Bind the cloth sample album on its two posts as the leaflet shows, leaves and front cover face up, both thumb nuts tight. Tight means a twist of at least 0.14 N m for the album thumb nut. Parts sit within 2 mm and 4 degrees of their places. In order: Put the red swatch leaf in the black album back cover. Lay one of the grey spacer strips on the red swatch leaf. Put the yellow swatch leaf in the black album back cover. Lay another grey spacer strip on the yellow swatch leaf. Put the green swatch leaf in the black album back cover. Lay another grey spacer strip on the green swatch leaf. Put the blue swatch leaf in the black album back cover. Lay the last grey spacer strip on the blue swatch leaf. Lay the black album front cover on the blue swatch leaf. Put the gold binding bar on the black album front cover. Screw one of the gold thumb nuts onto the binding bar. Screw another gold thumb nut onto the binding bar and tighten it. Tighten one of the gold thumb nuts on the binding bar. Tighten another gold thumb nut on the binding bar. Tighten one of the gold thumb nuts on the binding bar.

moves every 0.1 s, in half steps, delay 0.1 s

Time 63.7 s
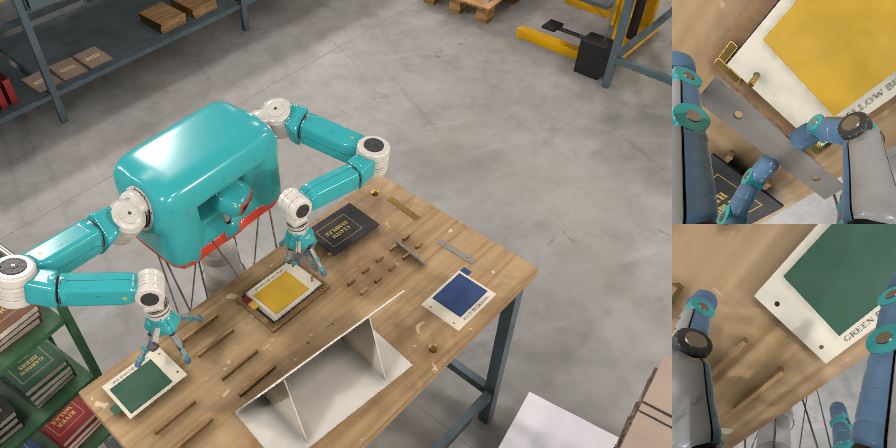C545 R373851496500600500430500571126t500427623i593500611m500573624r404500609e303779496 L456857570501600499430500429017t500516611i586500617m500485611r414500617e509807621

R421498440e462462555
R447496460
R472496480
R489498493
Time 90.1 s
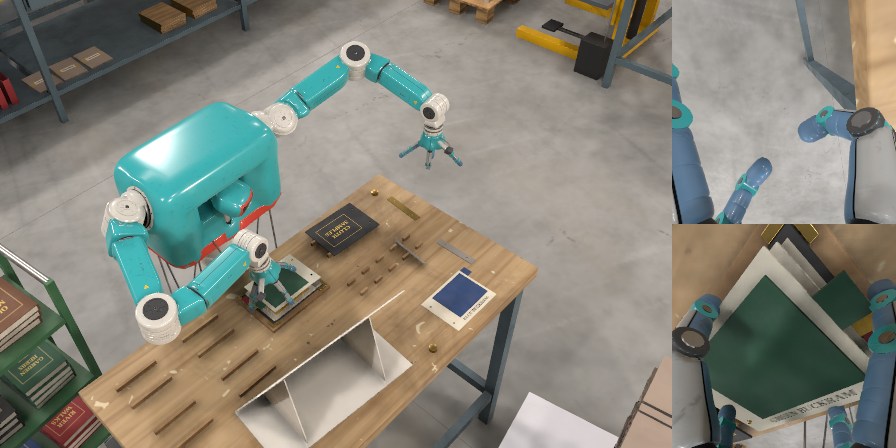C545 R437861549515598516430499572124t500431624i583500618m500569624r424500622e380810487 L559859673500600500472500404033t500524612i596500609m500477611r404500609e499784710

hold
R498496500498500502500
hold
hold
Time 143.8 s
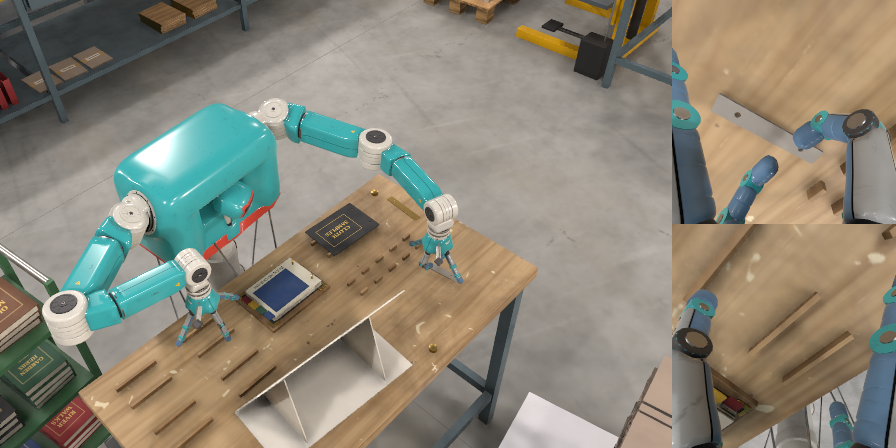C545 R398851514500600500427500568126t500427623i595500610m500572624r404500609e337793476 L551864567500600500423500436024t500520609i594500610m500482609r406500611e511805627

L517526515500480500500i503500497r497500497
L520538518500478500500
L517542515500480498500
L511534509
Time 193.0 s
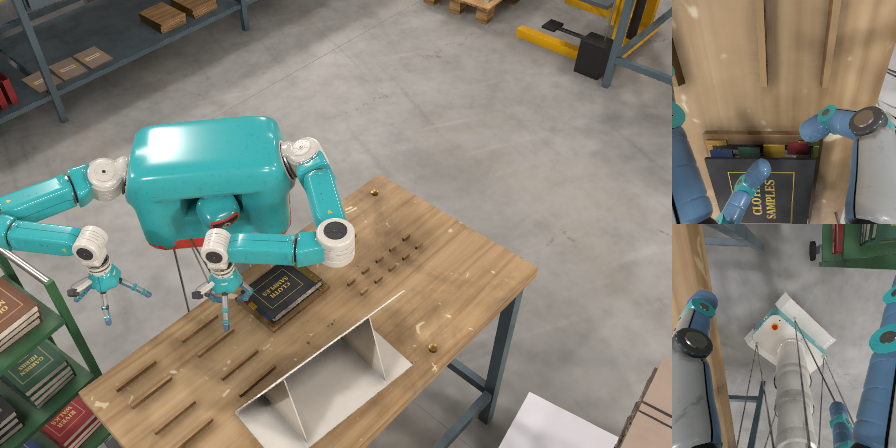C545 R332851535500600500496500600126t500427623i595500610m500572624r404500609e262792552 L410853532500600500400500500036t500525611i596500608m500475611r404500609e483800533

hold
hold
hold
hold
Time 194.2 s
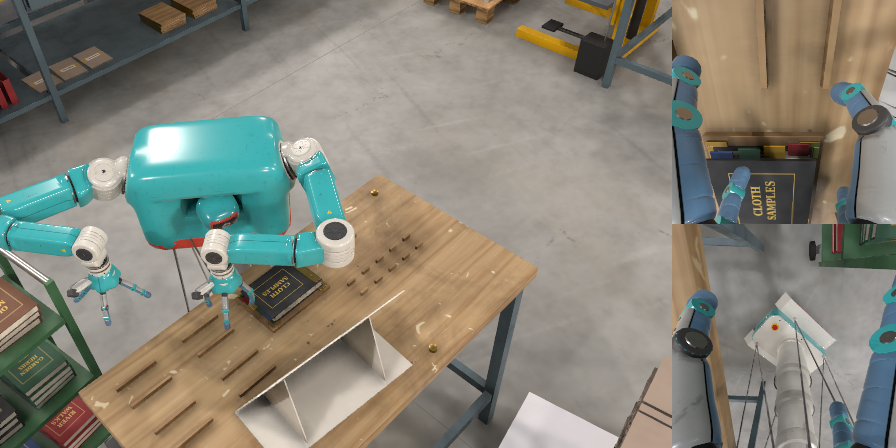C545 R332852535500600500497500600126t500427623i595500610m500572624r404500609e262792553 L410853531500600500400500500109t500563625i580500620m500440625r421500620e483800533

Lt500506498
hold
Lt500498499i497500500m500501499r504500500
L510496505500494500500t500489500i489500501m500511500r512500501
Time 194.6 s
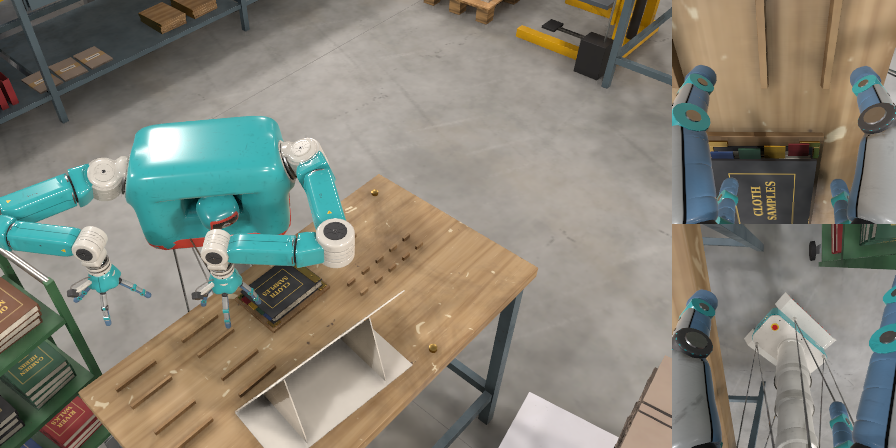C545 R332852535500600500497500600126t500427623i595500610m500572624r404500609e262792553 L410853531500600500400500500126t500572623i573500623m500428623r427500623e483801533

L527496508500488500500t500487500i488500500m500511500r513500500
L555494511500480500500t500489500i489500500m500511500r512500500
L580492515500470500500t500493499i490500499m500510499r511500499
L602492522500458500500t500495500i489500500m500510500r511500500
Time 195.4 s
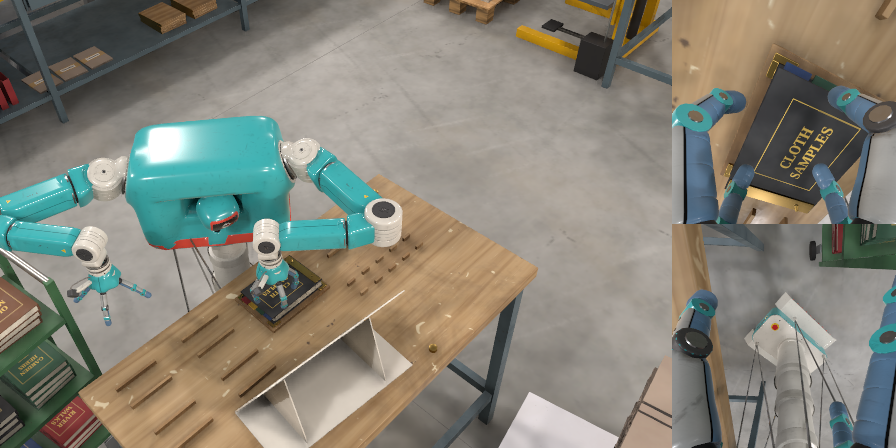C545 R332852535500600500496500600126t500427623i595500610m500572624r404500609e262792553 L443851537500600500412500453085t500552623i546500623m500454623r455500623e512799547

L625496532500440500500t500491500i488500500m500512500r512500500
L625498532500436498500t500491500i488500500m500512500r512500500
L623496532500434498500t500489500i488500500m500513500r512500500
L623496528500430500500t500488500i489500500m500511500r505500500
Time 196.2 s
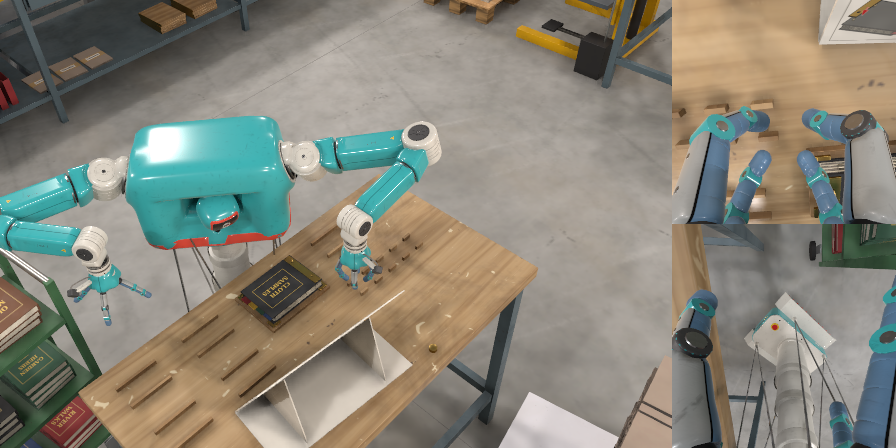C545 R332851535500600500496500600126t500427623i595500610m500572624r404500609e262792553 L498852547499600500496500400038t500527623i524500623m500475624r475500623e541781601

L611502483500412498500t500498499i498500499m500502499r502500499
L601504465500408500500t500493499i494500498m500506498r506500498
L592504450500408500500t500499500i501500500m500499500r500500501
L581504439500412498500t500501500i500500501m500500501r500500501
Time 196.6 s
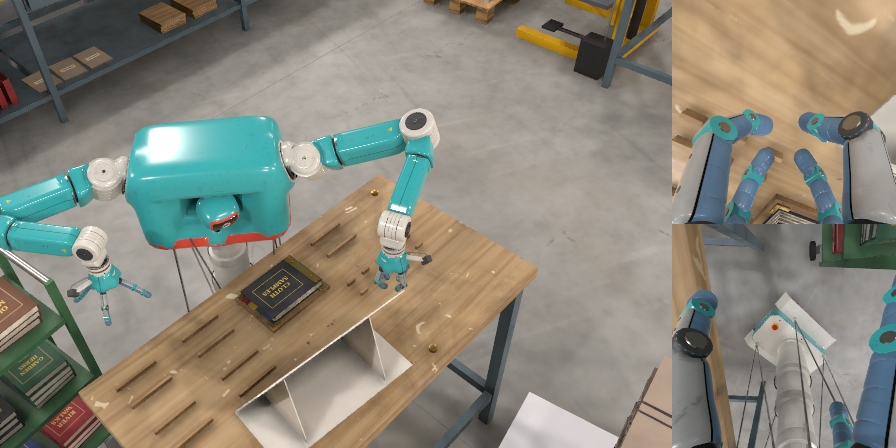C545 R332851535500600500496500600126t500427623i595500610m500572624r404500609e262792552 L521853542499600500559500419030t500524622i520500622m500480622r480500622e540777610

L571502436500416498500t500498500i496500499m500503499r504500499e504528452
L557502433500426500500t500501500i501500500m500499500r499500500
L544502430500434500500t500497499i496500498m500504498r504500498
L534504431500442498500t500499501i504500501m500496501r496500501
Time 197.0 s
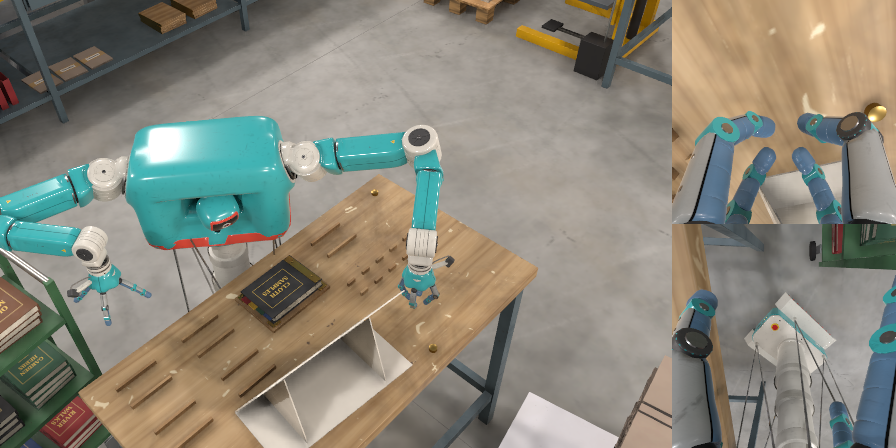C545 R332852535500600500496500600126t500427623i595500610m500572624r404500609e262792553 L535855528499600500594501466030t500524622i520500622m500480622r480500622e541783600

L528502429500450498500
L525500434500454498500
L521500436500458498500
L518502446498464500500
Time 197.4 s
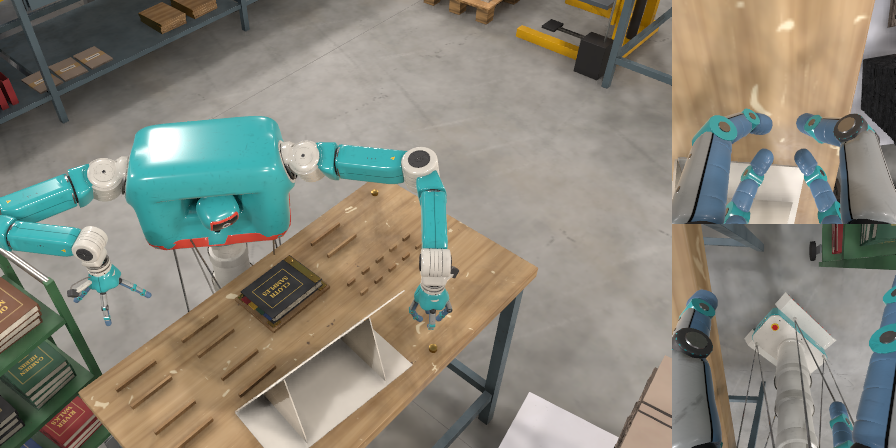C545 R332851535500600500496500600126t500427623i595500610m500572624r404500609e262792553 L541856513500600501600500503032t500523623i522500623m500478623r478500623e539791586

L515500459498470500500
L510498477500482498500
L503496492
hold
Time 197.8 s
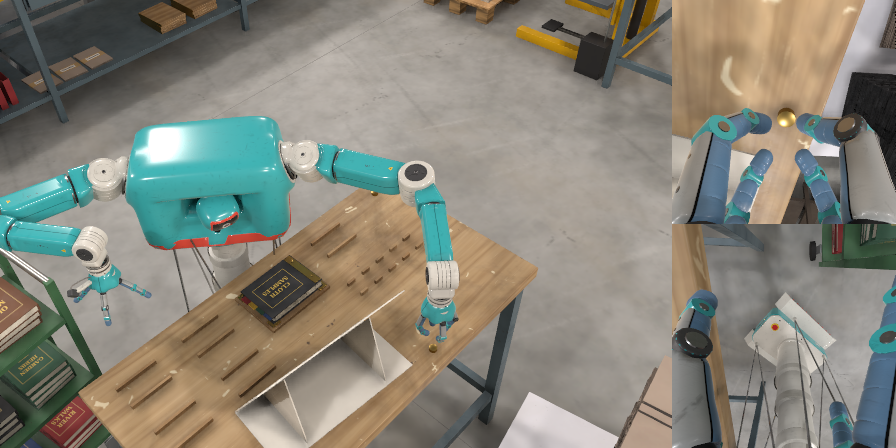C545 R332852535500600500496500600126t500427623i595500610m500572624r404500609e262792552 L544857505500600500598500521032t500523623i523500623m500477623r477500623e536794577

hold
hold
hold
L498516496
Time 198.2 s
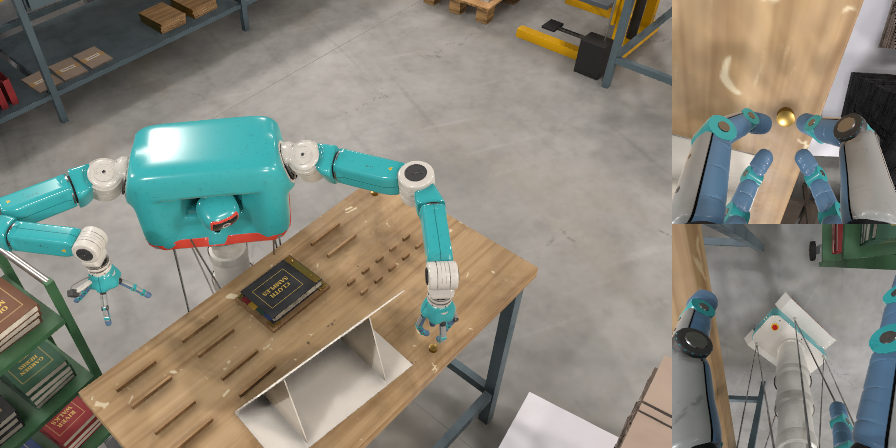C545 R332852535500600500496500600126t500427623i595500610m500572624r404500609e262792552 L544857505500600500598500521032t500523623i523500623m500477623r477500623e536794577

L495536490
L497550490
L497552492498500500500
L498544498
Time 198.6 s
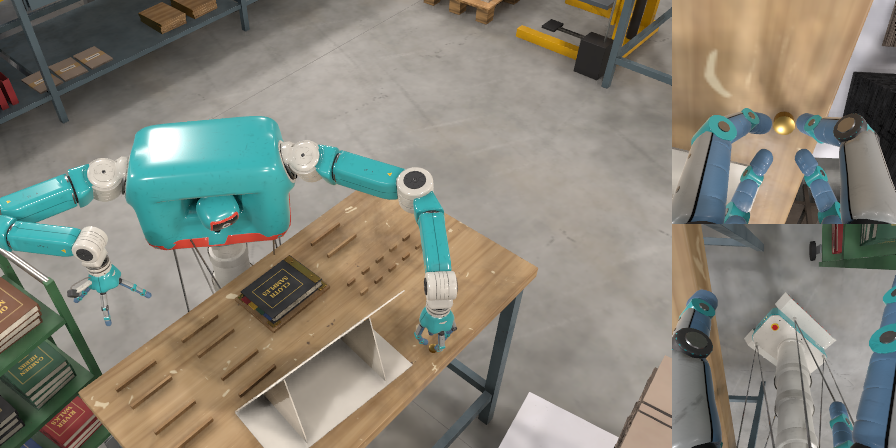C545 R332852535500600500496500600126t500427623i595500610m500572624r404500609e262792552 L543865503500600500598500521032t500523623i523500623m500477623r477500623e535798575

L500530500t500495500i497500500m500504500r504500500
L500516502i496500500
L500506502t500495500i496500500m500505500r505500500
Lt500495500i496500500m500505500r505500500
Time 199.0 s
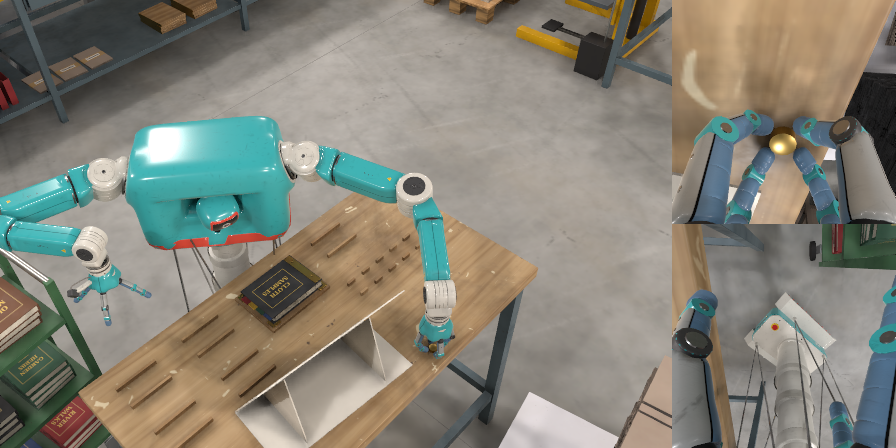C545 R332852535500600500496500600126t500427623i595500610m500572624r404500609e262792552 L543872503500600500598500521025t500519623i520500623m500480623r480500623e534801574

Lt500495500i496500500m500505500r505500500
Lt500495500i495500500m500505500r505500500
Lt500499500i495500500m500500499r503500500
Lt500497498i497500498m500504498r504500498
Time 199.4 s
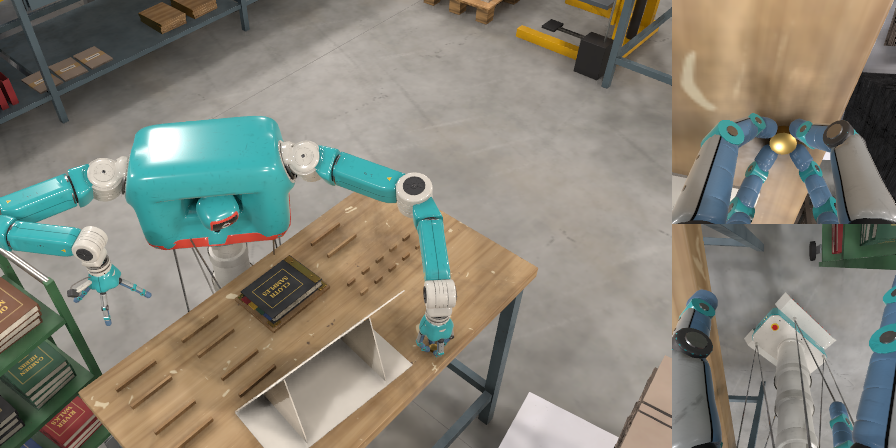C545 R332852535500600500496500600126t500427623i595500610m500572624r404500609e262792552 L543871503500600499598500521019t500516624i517500624m500483624r484500624e534801574

Lt500491495i490500494m500512494r511500494
L498494500t500487493i483500491m500519491r518500490
L498484504t500486493i481500490m500521489r520500489
L497466514500496500500
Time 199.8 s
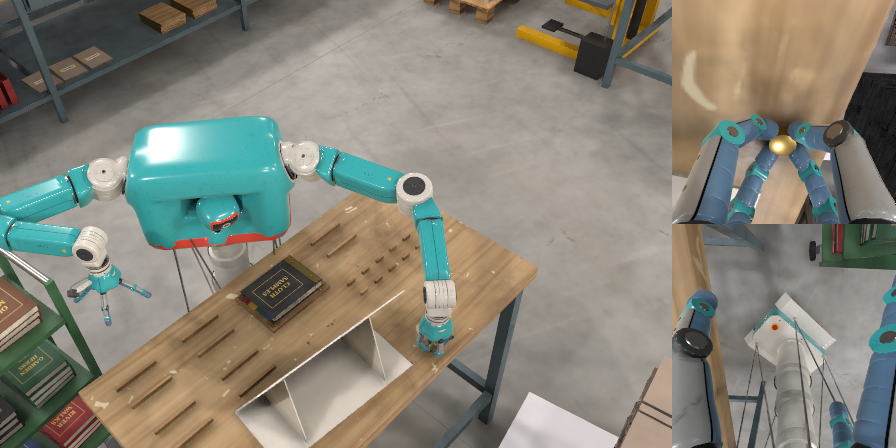C545 R332852535500600500496500600126t500427623i595500610m500572624r404500609e262792552 L543871503500600500598500521016t500514623i515500622m500484623r485500623e534801574

L498454526500492500500
L498446544500488500500
L497444560500486502500
L496446569500482502500
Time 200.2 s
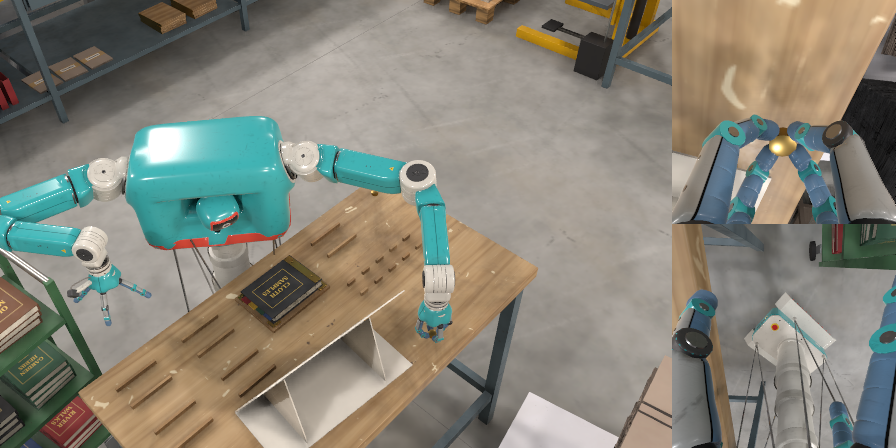C545 R332852535500600500496500600126t500427623i595500610m500572624r404500609e262792552 L543862510500600499596500527015t500513623i515500622m500484623r486500622e537796580

L495450567500482500500
L498466548502488500500
L500482526502494502500
L499492508
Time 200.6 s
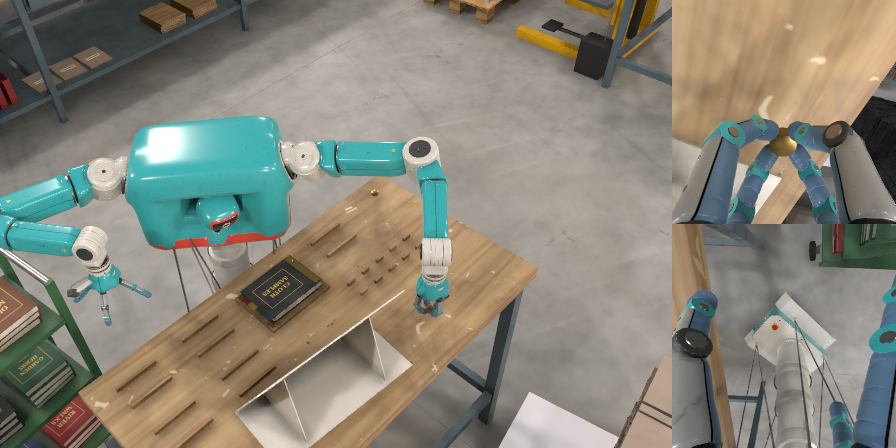C545 R332851535500600500496500600126t500427623i595500610m500572624r404500609e262792552 L542854521500600500593500537015t500513623i515500622m500484623r486500622e540788593

hold
hold
hold
L491496513
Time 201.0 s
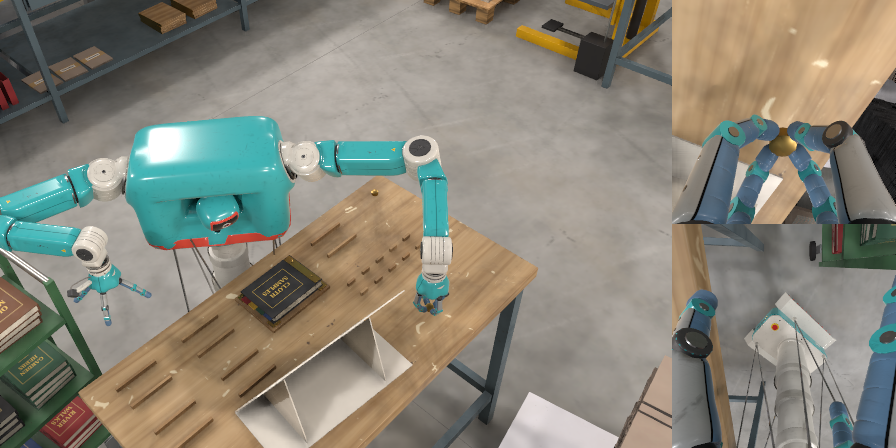C545 R332852535500600500496500600126t500427623i595500610m500572624r404500609e262792552 L542854522499600500593501538015t500513623i515500622m500484623r486500622e540787594

L476496528500498498500
L458494552500496498500
L439494567500496500500
L424494573500494500500
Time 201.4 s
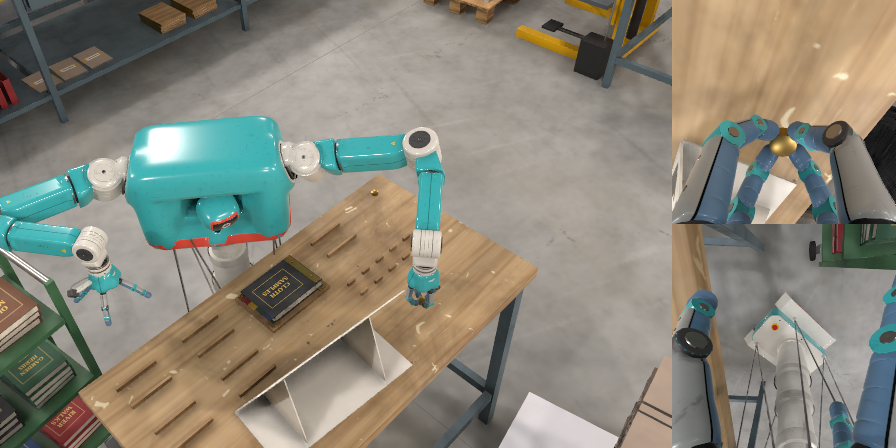C545 R332852535500600500496500600126t500427623i595500610m500572624r404500609e262792552 L536853529500600500592500539015t500513623i515500622m500484623r486500622e541784599

L411496568500494500500
L401498560502494500500
L396498553502494502500
L399496546500494502500
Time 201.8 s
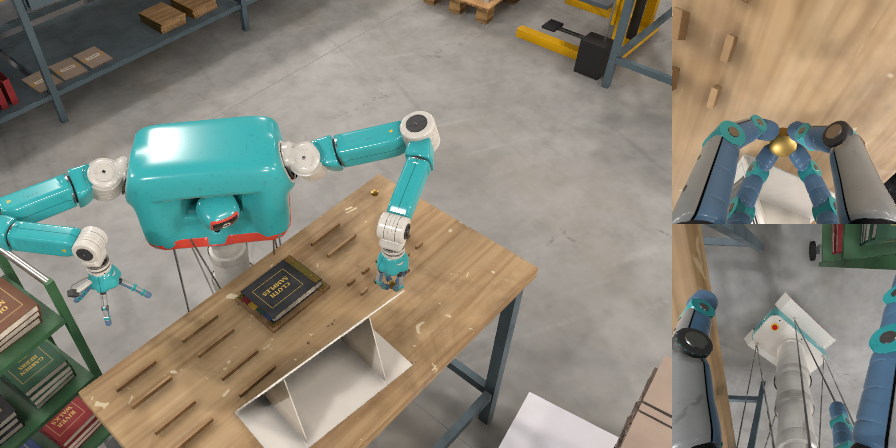C545 R332851535500600500496500600126t500427623i595500610m500572624r404500609e262792552 L516853543501600500590499543015t500513623i515500622m500484623r486500622e540778608

L415496539500496500500
L450498524
L483498507
hold
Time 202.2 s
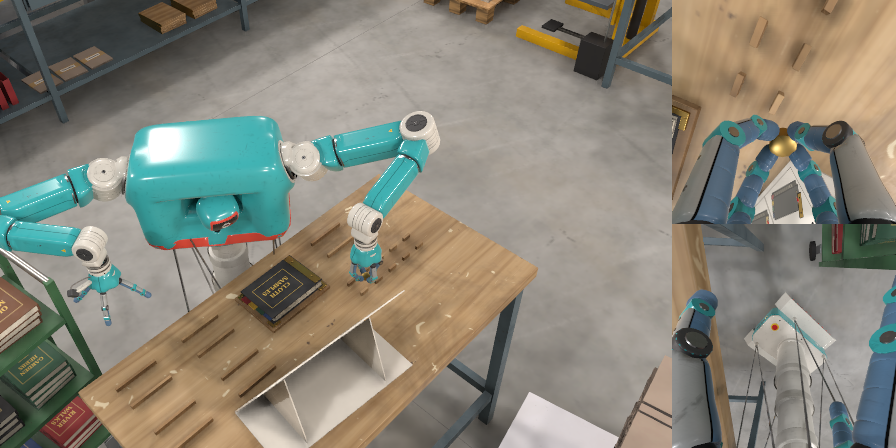C545 R332852535500600500496500600126t500427623i595500610m500572624r404500609e262792552 L501853550501600500589500545015t500513623i515500622m500484623r486500623e540778608

L500496500
B500500501
B500500506
Li483499491r519499490 B500500517
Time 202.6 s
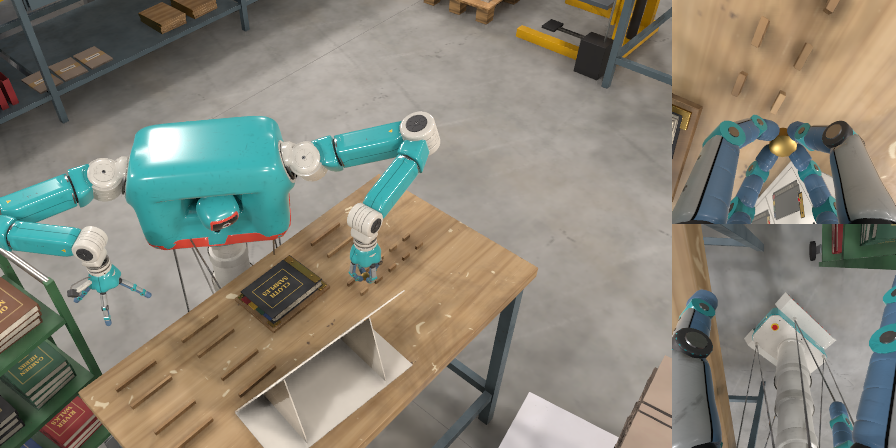C545 R332851535500600500496500600126t500427623i595500610m500572624r404500609e262792552 L501853550500600500589500545015t500513623i515500622m500484623r486500623e540778608

Li483499491r519499490 B500500530
L500496506i483499491r519499490 B500501542
L500498502500498500500i483499491r519499489 B500502551
R502498498 L502498500 B500503561
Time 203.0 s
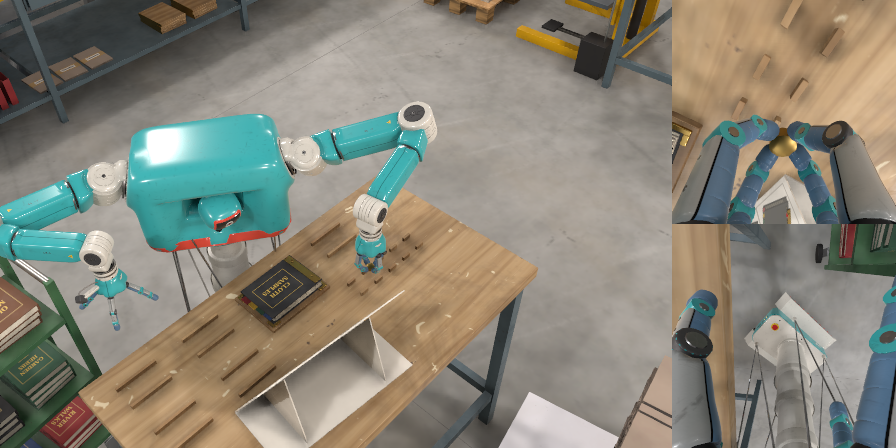C545 R339851530500600500487500599126t500427623i595500610m500572624r404500609e266792543 L506853560500600500584500553015t500513623i515500622m500484623r486500623e540778618

Li483499491r519499489 B500504569
L500496504i483499491r519499489 B501506575
Li483499491r519499489 B501508577
R502496500 Li483499491m499520489r519499489 B501509578
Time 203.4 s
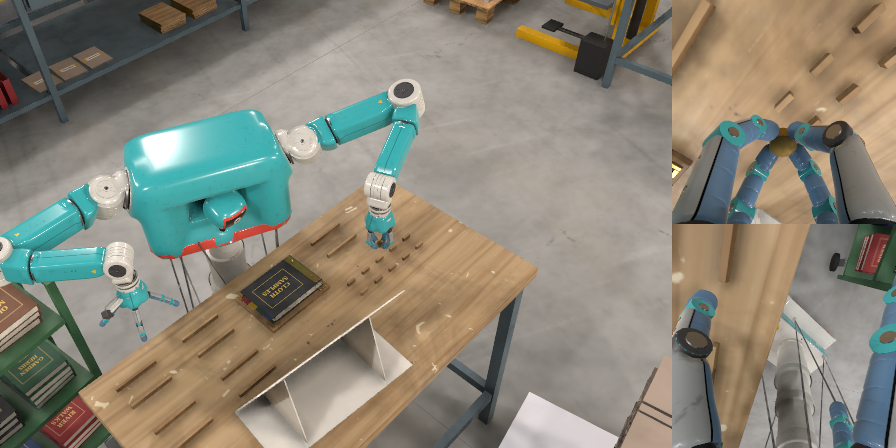C545 R358851518500600500464500593126t500427623i595500610m500572624r404500609e286793512 L514853587500600500569500572015t500513623i515500622m500484623r486500623e532778654

Li483499491m499520489r519499489 B500512575
Li483499491m499520489r519499489 B499514570
Li483499491m499520489r519499489 B498516564
Li483498491m499520489r519498489 B498518559
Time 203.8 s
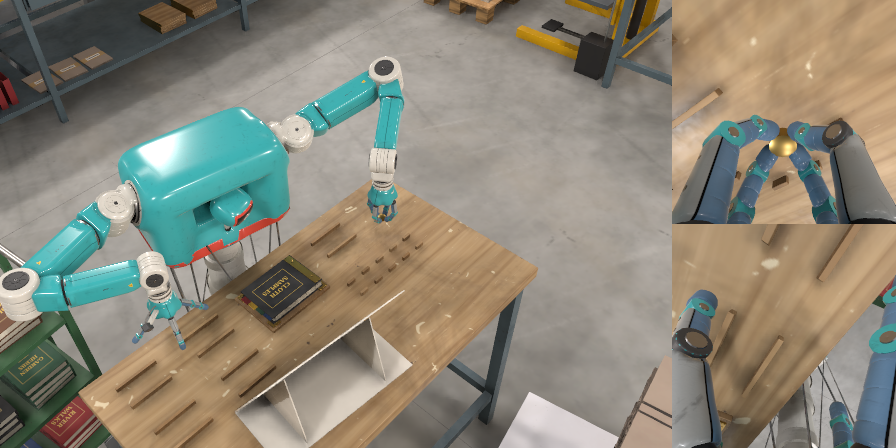C545 R377851511500600500447500585126t500427623i595500610m500572624r404500609e305793493 L516853609500600500554500584015t500513623i515500622m500484623r486500623e522778676

Li483498491m499520489r519498489 B497520552
Li483498491m499520489r519498489 B496522543
L500496498i483498491m499520489r519498489 B496523535
Li483498491m499520489r519498489 B496525527
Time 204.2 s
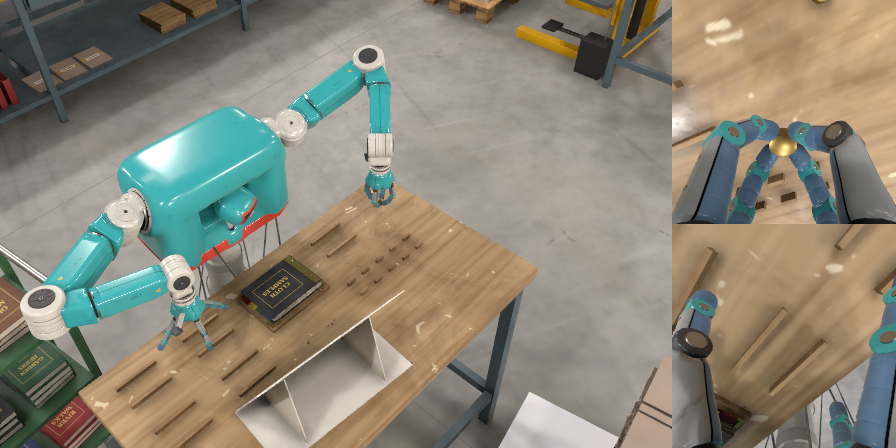C545 R391851509500600500435500576126t500427623i595500610m500572624r404500609e323793480 L514853625500600500541500591015t500513623i515500622m500485623r486500623e510778693

R500498500 Li483498491m499520489r519498489 B497526515
Li483498491m499520489r519498489
Li483498491m499520489r519498489
Li483498491m499520489r519498489
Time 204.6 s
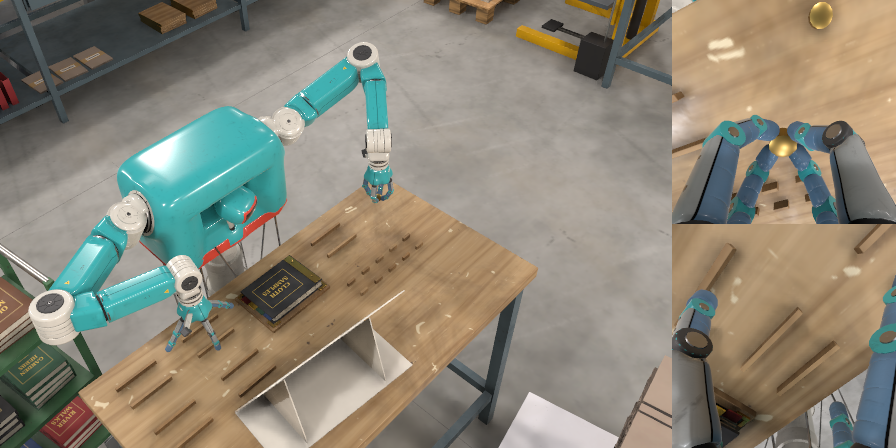C545 R394851509500600500433500574126t500427623i595500610m500572624r404500609e329792477 L514853629500600500538500592015t500513623i515500622m500485623r486500623e506778698

Li483498491m499520489r519498489
Li483498491m499520489r519498489
R498496502 L498496500i483498491m499520489r519498489
Li483498491m499520489r519498489
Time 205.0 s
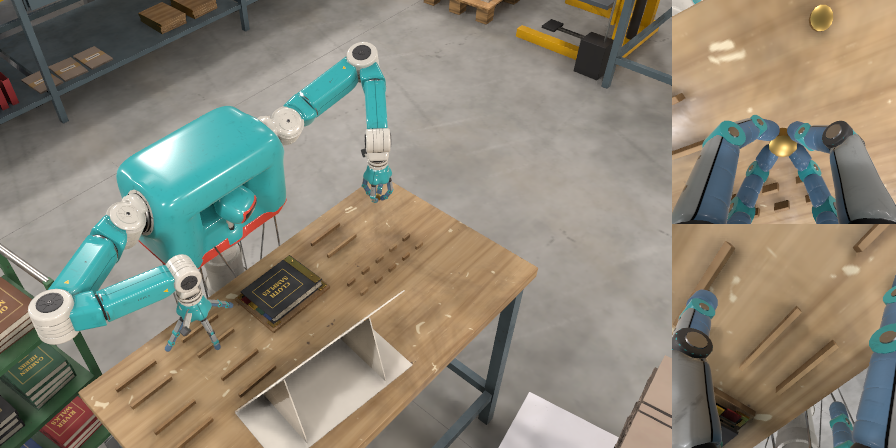C545 R393851509500600500433500574126t500427623i595500610m500572624r404500609e329792477 L513853629500600500538500592015t500513623i515500622m500485623r486500623e506778699

Li483498491m499520489r519498489
Li483498491m499520489r519498489
Li483498491m499520489r519498489 B500500500
Ri499500501r502500502 Li483498491m499520489r519498489
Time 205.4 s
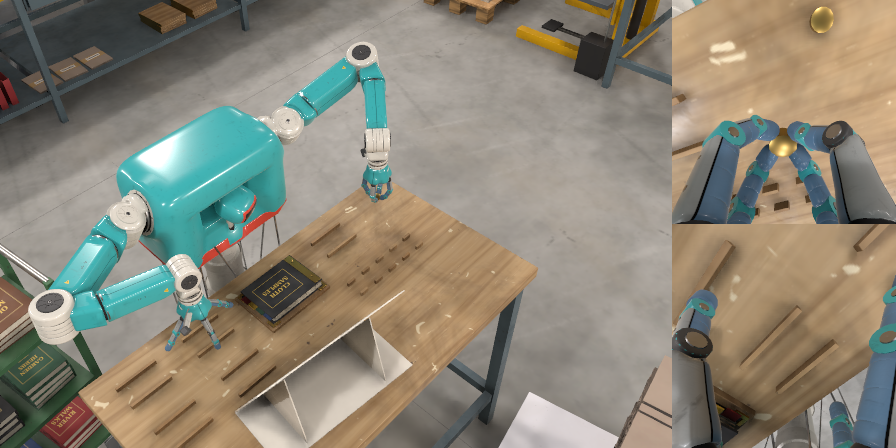C545 R394851509500600500433500574126t500427623i595500610m500572624r404500609e329792477 L513853629500600500538500593015t500513623i515500622m500485623r486500623e505778699

Ri493500506r509500507 Li483498491m499520489r519498489
Ri484500511r517500512 Li483498491m499520489r519498489
Ri480500512r520500512 Li483498491m499520489r519498489
Ri484500509r516500509 Li483498491m499520489r519498489
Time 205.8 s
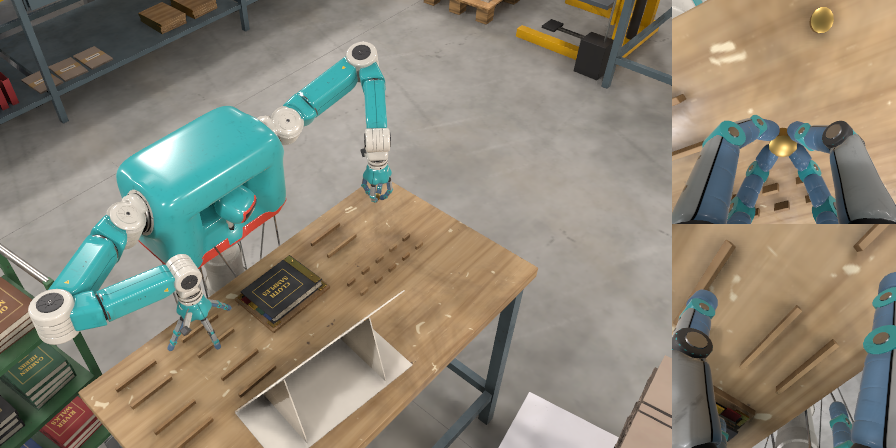C545 R394851509500600500433500574126t500427623i585500617m500572624r415500617e329792477 L513853629500600500538500593015t500513623i515500622m500485623r486500623e505778699

Ri491500504 Li483498491m499520489r519498489
Rr504500502 Li483498491m499520489r519498489
Li483498491m499520489r519498489
R500498502t500503500i497500500m500498500r503500500 L498498500i483498491m499520489r519498489
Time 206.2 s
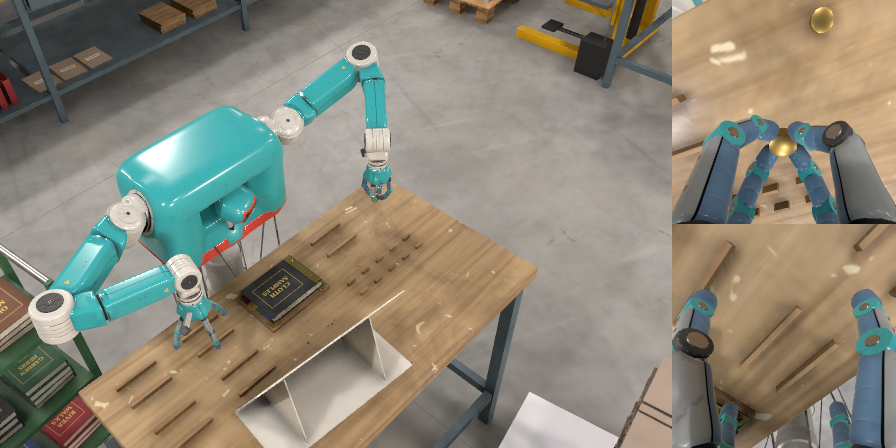C545 R394851509500600500433500574126t500427623i573500623m500572624r427500623e329792477 L513853629500600500538500593015t500513623i515500622m500485623r486500623e505778699

R511498511502506498500t500511500i489500500m500490500r511500500 L491496489500504500500i483498491m499520489r519498489
R524500524506514496500t500511500i489500500m500489500r512500500 L480496472500510500500i483498491m499520489r519498489
R550500544513526489500t500510499i490500499m500490499r510500499 L461496445500520500500t500488494i483498491m499520489r519498489
R572502564519538484500t500507499i490500499m500491499r510500499 L443496420500528500500i483498491m499520489r519498489
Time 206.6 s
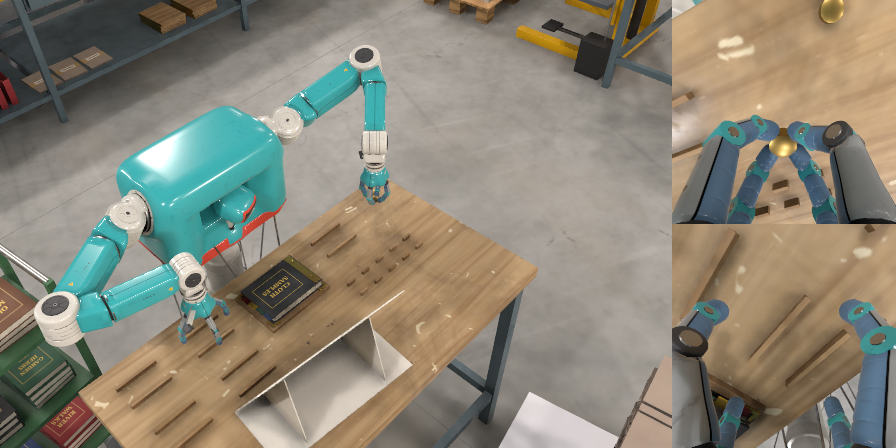C545 R397852513503600503438499579111t500438624i562500624m500562624r438500624e332794476 L510853625500600500543500591015t500513623i515500622m500485623r486500623e508780697

R587504579523546484500t500506500i489500500m500490500r510500500 L434494403500534500500i483498491m499520489r519498488
R591504585527550486500t500505500i488500500m500489500r512500500 L429492397500536500500t500488493i484498491m499520489r519498488e562558370
R593504587531550487500t500506500i488500500m500489500r512500500 L427492396500536500500i483498491m499520489r519498488e550548355
R589504585531548489500t500507500i488500500m500489500r511500500 L425492396500536500500i483498491m499519489r519498489
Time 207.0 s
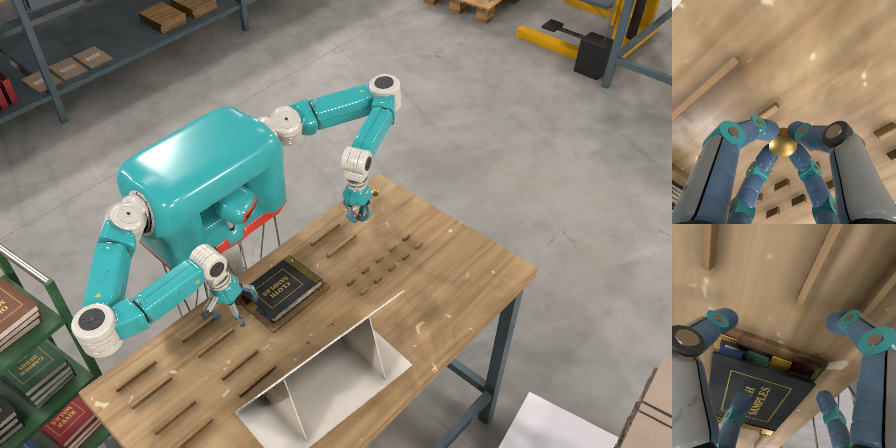C545 R417853530516597517468489594091t500446623i549500623m500550624r450500623e350803474 L495852604500600500564500577015t500513623i515500622m500485623r486500622e521792676

R576508574527542492500t500508500i488500500m500489500r512500500 L425492394500536500500i483498491m499520489r519498489
R559518557522532494500t500508500i488500500m500488500r512500500 L425494394500538500500i483498491m499520489r519498489
R535520533514520495500t500508500i488500500m500488500r512500500 L425492394498538500500i483498491m499520489r519498489
R513518515t500510500i488500500m500487500r512500500 L425492396498536500500i483498491m499520489r519498489
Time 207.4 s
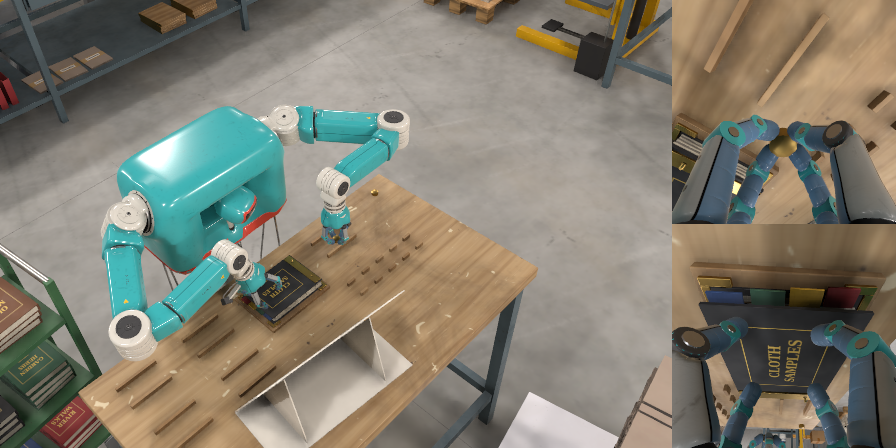C545 R432857544527592528493473596069t500455623i536500623m500537624r464500623e367813478 L479852581500600500582500557015t500513623i515500622m500485623r486500622e525800642

R502510506502502498500t500512500i488500500m500487500r513500500 L430492405500534500500i483498491m499520489r519498489
Rt500512500i488500500m500487500r513500500 L439494415500530500500i483498491m499520489r519498489
R498500500t500512500i487500500m500487500r513500500 L459494441498520500500i483498491m499520489r519498489
Rt500512500i488500500m500487500r512500500 L477494470498510500500i483498491m499520489r519498489
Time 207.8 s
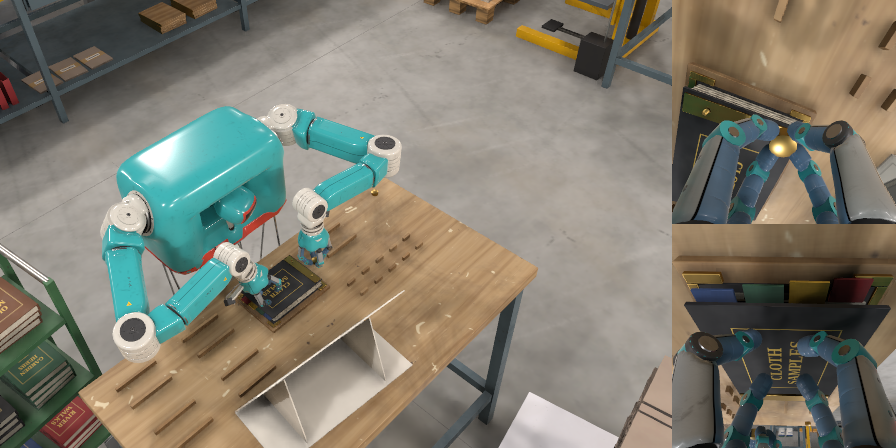C545 R433859545529591529495472596041t500469623i522500624m500523624r478500624e368816479 L465851562500600501593499536015t500513623i515500622m500485623r486500622e517802616

Rt500512500i494500499m500493499r507500499 L489496489498504500500i483498491m499520489r519498489
Rt500512500i495500499m500494499r505500499 Li483498491m499520489r519498489
Rt500503499i495500498m500494498r505500498 Li483498491m499520489r519498489
Rt500507496i485500493m500485493r514500493 Li483498491m499520489r519498489
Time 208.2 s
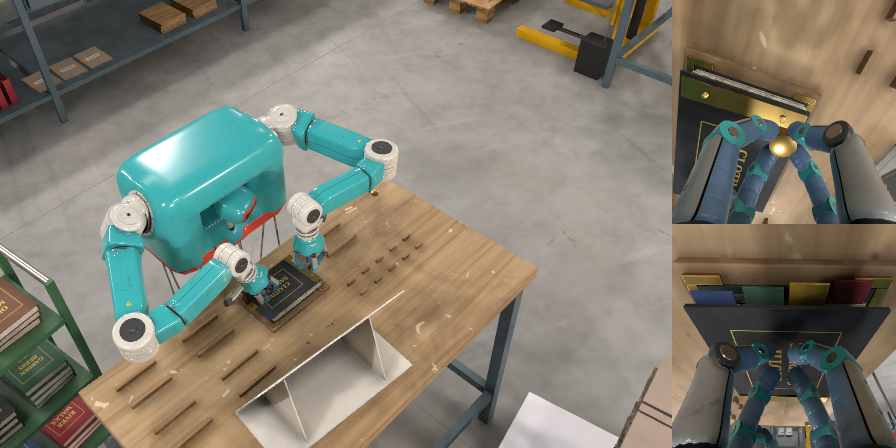C545 R433859545529591529495472596016t500483623i513500623m500513623r487500623e367817479 L463851559500600500594500533015t500513623i515500622m500485623r486500622e514802611

Rt500505500i499500500m500499500r501500500 Li483498491m499520489r519498489
R498500502t500507497i494500496m500493496r507500496 L498512502i483498491m499520489r519498489
R500504502t500511495i486500491m500484490r515500491 L498530502500500502500i483498491m499520489r519498489
R500506502t500499501i503500502m500502501r497500502 L496530500i483497491m499520489r519498489
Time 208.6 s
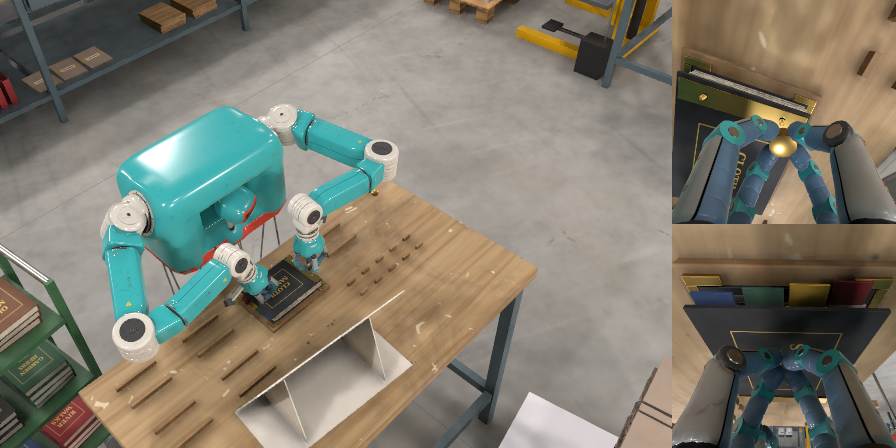C545 R433860545529591529495472596004t500490621i507500620m500508621r493500621e367817479 L463853559500600500594500533015t500513623i515500622m500485623r486500622e514803611

R500506502t500501500i496500499m500495497r504500498 L498518500i483497491m499520489r519498489
R498504502t500507497i489500494m500487492r511500493 L498508500i483497491m499520489r519498489
Rt500498502i504500502m500503502r496500502 L500506502i483497491m499520489r519498489
Rm500504502 L500506502i483497491m499520489r519498489
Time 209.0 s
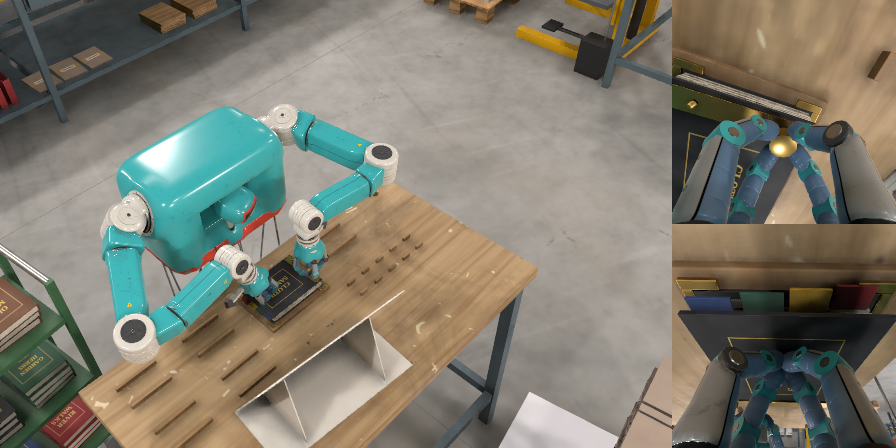C545 R433861545529591529495472596002t500492620i506500621m500507621r494500620e367818479 L463857559499600500594501533015t500514623i515500622m500485623r486500622e514806611

L498508502i483497491m499520489r519498489
Rr497500501 L498506500i483497491m499520489r519498489
Rt500496502i503500501 L500504500i483497491m499520489r519498489
Rt500495503i504500502 Li483497491m499520489r519498489
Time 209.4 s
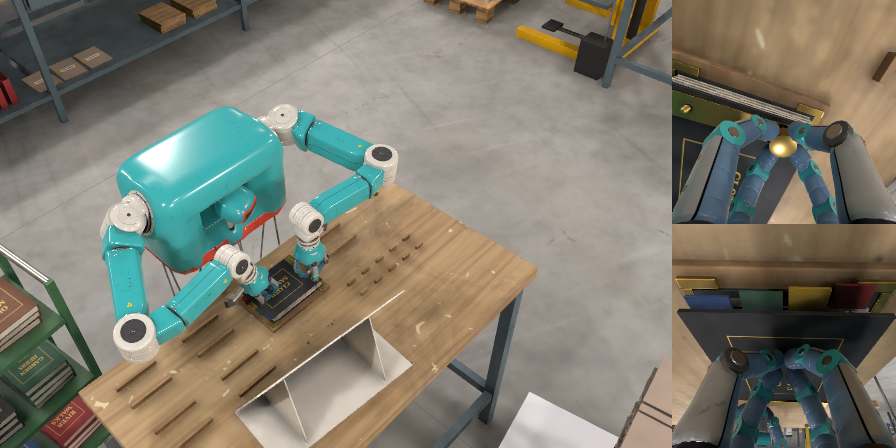C545 R433861545529591529495472596007t500491622i509500622m500511623r489500623e367818479 L463859559499600500594501533015t500513623i515500622m500485623r486500622e514807612

Li483497491m499519489r519498489
Rt500494503i505500502 Li483497491m499520489r519498489
Rt500494503 Lt500488494i483497491m499520489r519498489
Ri505500502 Li483497491m499520489r519498489
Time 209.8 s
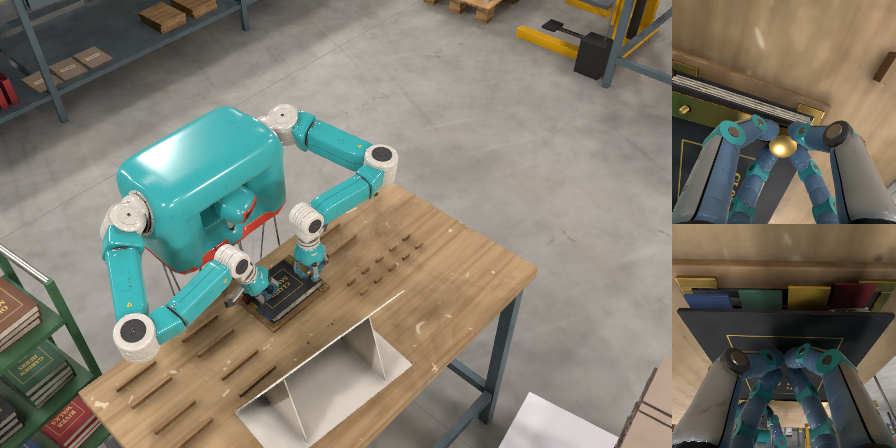C545 R433861545529591529495472596008t500490622i510500622m500511623r488500623e367818479 L463860559499600500594501533015t500513623i515500622m500485623r486500622e514807612

Rt500493503 L500498502i483497491m499519489r519498489
R498504500i505500502 L500500502i483497491m499520489r519498490
Li483497491m499520489r519498489
Rt500492504 Li483497491m499519489r519498489
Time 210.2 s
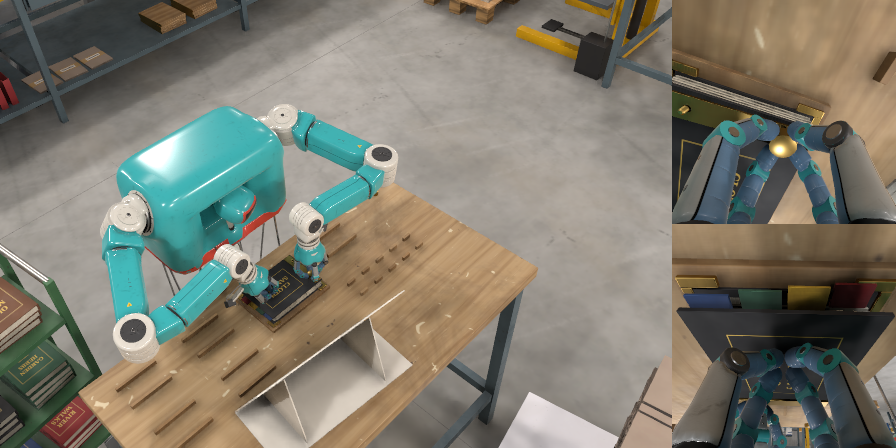C545 R433861545529591529495472596008t500490622i510500622m500511623r488500623e367818479 L463860559499600500594501533015t500513623i515500622m500485623r486500622e514807612

Ri506500503 Li483497491m499519489r519498489
Rt500491504 Li483497491m499520489r519497489
L500500502502502500500t500489494i484497492m499518490r518498490
L500500502502530500500t500490495i486498493m499517491r516498491
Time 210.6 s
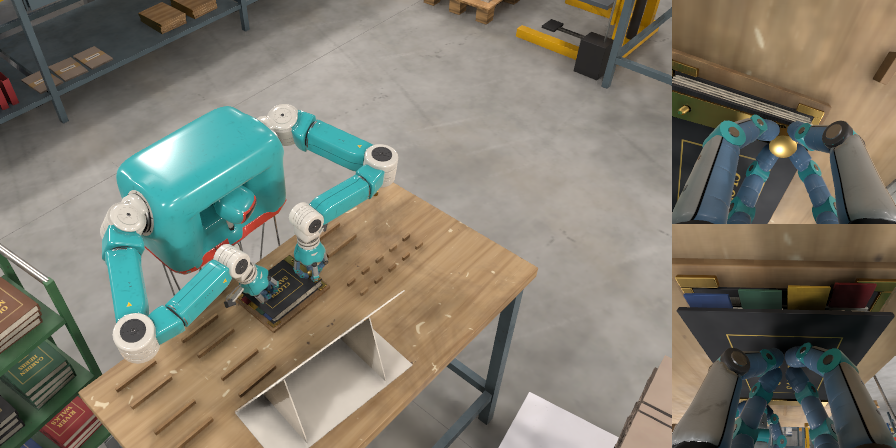C545 R433861545529591529495472596008t500490623i511500623m500511623r488500623e367818479 L463860559500600500594501533015t500513623i515500622m500485623r486500622e514807612

Rt500490504i506500503 L498500502500566500500t500491495i487498493m499516491r515498491e500488498
Ri507500503 L498498502500586500500t500491496i488498494m499515492r515498492
L498498502500594502500t500492496i488498494m499515493r514498493
Rt500490504 L498498500500596502500i489498494m499514493r514498493
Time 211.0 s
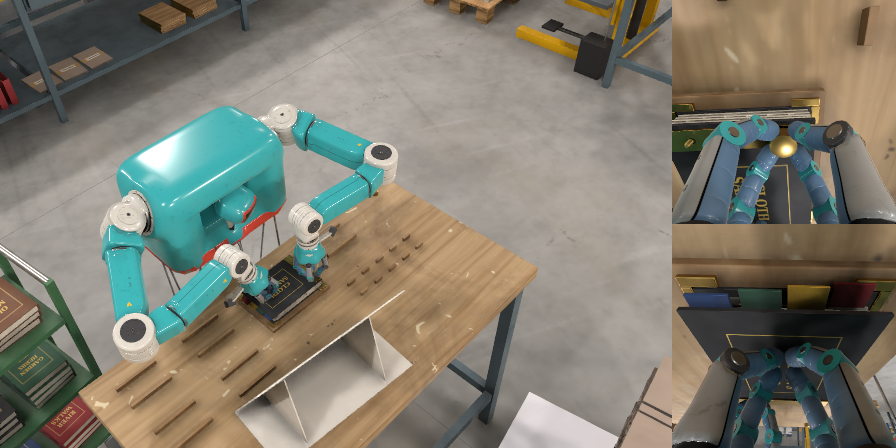C545 R433861545529591529495472596008t500490623i511500623m500511623r488500623e367818479 L463860559500600500599500486015t500514623i515500622m500485622r486500622e514805611

Rt500489504 L500498502500592500500i489498494m499514493r514498493
L498498502500564500500i489498495m499514493r513498493
Ri507500503 L498498502500530500500i489498495m499514493r513498493
Rt500489504i508500503 Li490498495m498514493r513498493
